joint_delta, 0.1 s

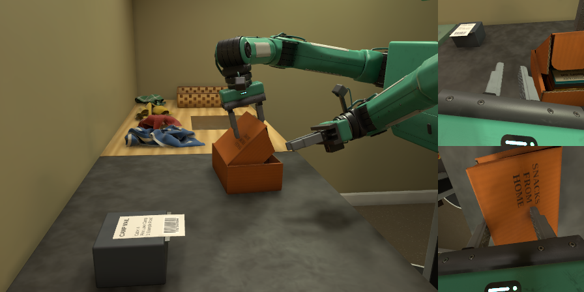R joints 100 6 -95 63 111 -98 -34, 645 22 144, -23 0 -97, 97 1 -23, 61. L joints 109 38 -126 137 11 -90 103, 572 165 139, 96 5 -27, -3 -96 -26, 25. Torso joints 514. Base. Camera 885 963 382, -16 -95 -28, -99 16 0

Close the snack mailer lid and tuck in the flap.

R510536485607439575558515 L499582493512450542367500 B500500500
